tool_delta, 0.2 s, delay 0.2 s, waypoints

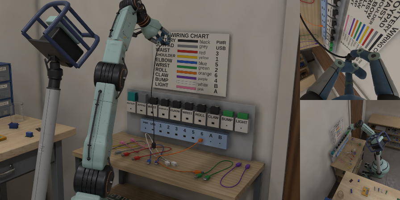R 69 107 1659, 59 63 51, 48 -78 41, 21, tips 0 29 102, 13 2 142, -13 3 142. Base. Camera 652, 0 22 98, 100 -1 0

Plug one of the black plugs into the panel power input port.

R500500500500500500486t500500499i483499491m517497490 B500500500
